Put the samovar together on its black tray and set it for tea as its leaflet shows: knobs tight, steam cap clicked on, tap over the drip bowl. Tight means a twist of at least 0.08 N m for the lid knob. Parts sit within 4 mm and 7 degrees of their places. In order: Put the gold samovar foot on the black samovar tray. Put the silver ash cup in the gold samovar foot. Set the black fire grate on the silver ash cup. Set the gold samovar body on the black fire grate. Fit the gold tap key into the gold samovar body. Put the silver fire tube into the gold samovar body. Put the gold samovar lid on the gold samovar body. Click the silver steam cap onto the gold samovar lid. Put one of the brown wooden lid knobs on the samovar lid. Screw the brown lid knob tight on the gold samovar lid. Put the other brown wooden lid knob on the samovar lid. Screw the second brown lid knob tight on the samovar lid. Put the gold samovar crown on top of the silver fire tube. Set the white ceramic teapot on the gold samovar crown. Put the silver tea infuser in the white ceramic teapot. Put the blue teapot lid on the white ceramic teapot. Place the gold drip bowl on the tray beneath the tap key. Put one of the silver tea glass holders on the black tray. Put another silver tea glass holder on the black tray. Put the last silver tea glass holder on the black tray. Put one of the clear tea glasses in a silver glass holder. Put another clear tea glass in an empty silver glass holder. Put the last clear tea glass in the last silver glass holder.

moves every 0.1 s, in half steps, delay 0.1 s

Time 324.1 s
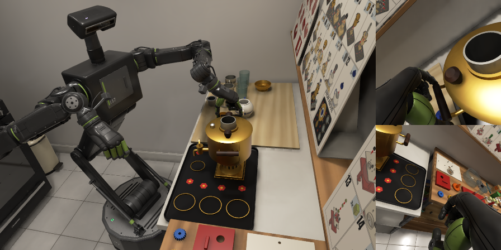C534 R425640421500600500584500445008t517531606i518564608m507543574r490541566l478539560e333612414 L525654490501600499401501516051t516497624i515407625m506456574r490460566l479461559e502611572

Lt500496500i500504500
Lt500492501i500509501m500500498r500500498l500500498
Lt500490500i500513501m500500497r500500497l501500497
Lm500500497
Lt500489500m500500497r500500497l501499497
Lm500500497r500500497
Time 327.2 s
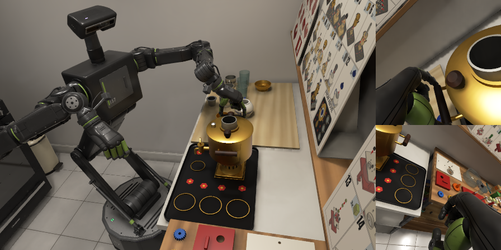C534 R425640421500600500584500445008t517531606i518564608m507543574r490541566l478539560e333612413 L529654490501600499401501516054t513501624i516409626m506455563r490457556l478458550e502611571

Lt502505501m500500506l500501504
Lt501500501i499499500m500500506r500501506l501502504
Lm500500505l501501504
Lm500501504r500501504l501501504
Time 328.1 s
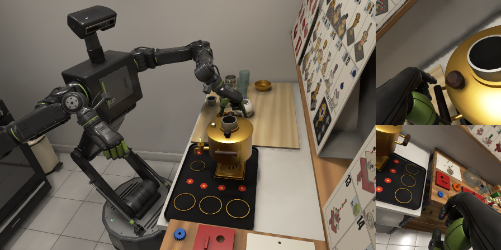C534 R425640421500600500584500445008t517531606i518564608m507543574r490541566l478539560e333612414 L529654490501600500401501516064t515507625i515400625m506457574r490459566l478461560e502611571

L499448502500502500500
L499426497500504500500e495464491
L494420480500506500500t500490500i500510500e491456476
L486432452500510500500
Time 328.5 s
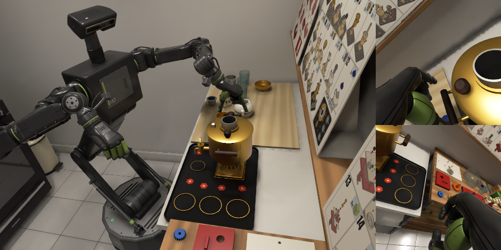C534 R425640421500600500584500445008t517531606i518564608m507543574r490541566l478539560e333613414 L529644489501600500402501517064t515507625i515400625m506456574r490459566l478461560e501607571

L480454428500512500500t500491499i500509499
L477472413500512500500t500492499i500509499
L476488411500512500500t500489500i500512500
L474494410500512500500t500488500i500512500
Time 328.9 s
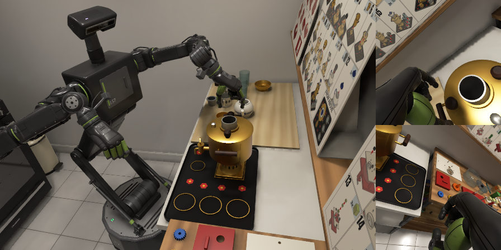C534 R425640421500600500584500445008t517531606i518564608m507543574r490541566l478539560e333613413 L525634472500600500403500526043t515493624i515415625m506456574r490459566l478461560e496601553

L474498410498512499500t500491500i500505500e463496420
L474500410498514499500t500498500i500503500e457496415
L481506426498512499500t500498500e460500427
L486514448498508499500t500500499i500503500
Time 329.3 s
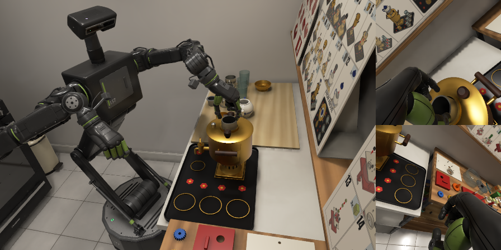C534 R425640421500600500584500445008t517531606i518564608m507543574r490541566l478539560e333613413 L520633455500600500406500534029t515483624i515423625m506456574r490459566l478461560e489600539

L492514473t500494499i501507499m500500498r500500498l500500498
L497508492t500498500i500502500m500500501r500501500l501500500
L499500502t500500501i500498500m500500501
L498498504500500500500l500500501
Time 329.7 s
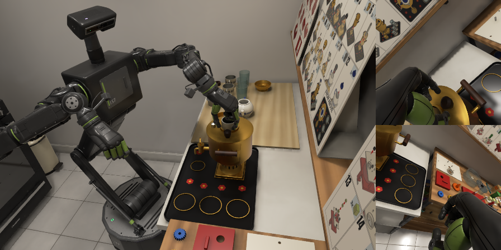C534 R425640421500600500584500445008t517531606i518564608m507543574r490541566l478539560e334613413 L518636447500600500407500538023t515480624i515428625m506457573r490459565l479461559e485601532

Lt500501500
hold
hold
L501510503t500499500
